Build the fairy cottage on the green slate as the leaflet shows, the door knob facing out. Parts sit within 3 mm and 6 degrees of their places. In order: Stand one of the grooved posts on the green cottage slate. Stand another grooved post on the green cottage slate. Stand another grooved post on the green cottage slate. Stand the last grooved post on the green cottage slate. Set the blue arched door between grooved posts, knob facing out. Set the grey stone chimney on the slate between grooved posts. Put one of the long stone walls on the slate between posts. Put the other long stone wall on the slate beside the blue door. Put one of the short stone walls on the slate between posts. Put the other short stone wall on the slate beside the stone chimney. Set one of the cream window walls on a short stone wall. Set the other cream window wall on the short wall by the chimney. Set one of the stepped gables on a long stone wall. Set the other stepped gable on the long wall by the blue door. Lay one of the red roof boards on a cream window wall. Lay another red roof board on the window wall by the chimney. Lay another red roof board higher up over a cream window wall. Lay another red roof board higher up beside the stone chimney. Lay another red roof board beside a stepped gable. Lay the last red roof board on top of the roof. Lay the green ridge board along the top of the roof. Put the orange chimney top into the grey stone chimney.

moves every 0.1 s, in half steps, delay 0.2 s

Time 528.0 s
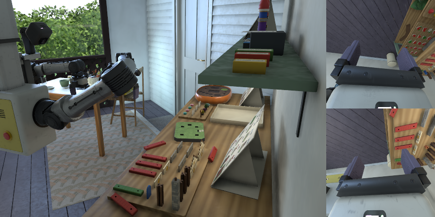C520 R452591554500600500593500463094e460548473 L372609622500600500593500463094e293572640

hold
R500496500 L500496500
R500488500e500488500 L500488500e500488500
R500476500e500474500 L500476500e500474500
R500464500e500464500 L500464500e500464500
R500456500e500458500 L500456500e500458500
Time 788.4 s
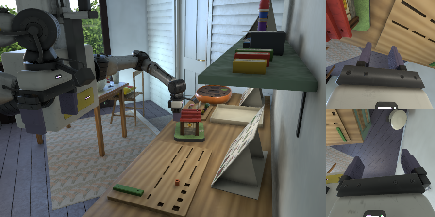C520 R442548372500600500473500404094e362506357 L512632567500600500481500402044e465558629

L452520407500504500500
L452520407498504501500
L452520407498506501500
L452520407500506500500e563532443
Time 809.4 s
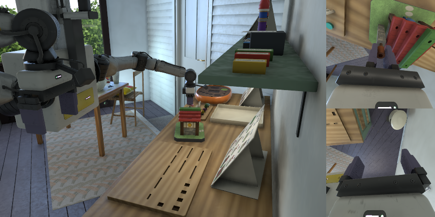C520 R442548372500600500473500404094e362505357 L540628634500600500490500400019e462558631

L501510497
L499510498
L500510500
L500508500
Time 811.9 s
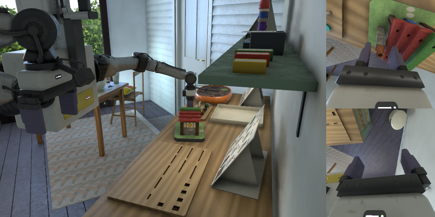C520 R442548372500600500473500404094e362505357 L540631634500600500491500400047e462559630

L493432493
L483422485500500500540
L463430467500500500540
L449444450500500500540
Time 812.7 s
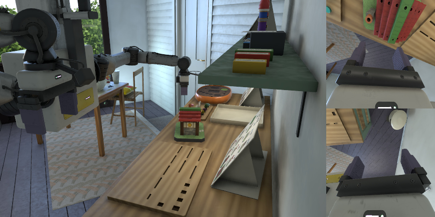C520 R442548372500600500473500404094e362506357 L527605621501600500490500400083e447551637

L487490487e493498504
L496496493
L498500497
hold
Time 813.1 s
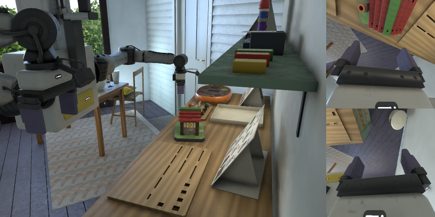C520 R442548372500600500473500404094e362506357 L524603619501600500491500400094e444551637

hold
hold
hold
hold
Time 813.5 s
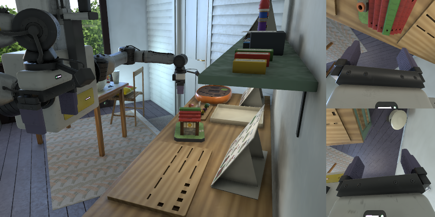C520 R442548372500600500473500404094e362506357 L524603619500600500491500400094e444551637

hold
hold
hold
hold
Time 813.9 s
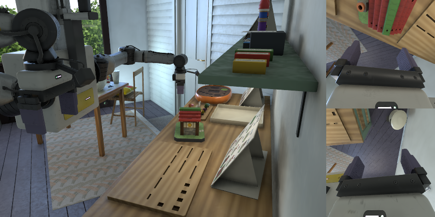C520 R442548372500600500473500404094e362506357 L524603618500600500490500400094e444551637

done
